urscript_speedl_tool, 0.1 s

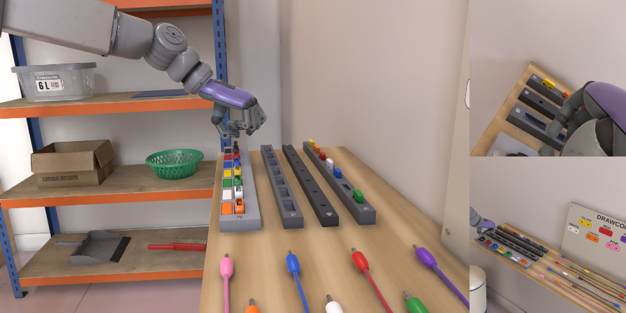R 9 170 719, 12 99 7, 99 -12 -8, 0, tips 18 35 103, 19 62 104, 6 36 86, -8 32 78, -18 32 70. Base. Camera 212, -1 28 96, 100 5 0

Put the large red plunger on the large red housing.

speedl(in_tool([-0.091, 0.172, 0.008, 0.29, -0.25, -0.05]), a=5)
rq_move(255)
set_thumb([0.000, 0.000, 0.000])
set_index([0.000, 0.000, 0.000])
set_middle([0.000, 0.000, 0.000])
set_ring([0.000, 0.000, 0.000])
set_little([0.000, 0.000, 0.000])
set_base([0.000, 0.000, 0.00])
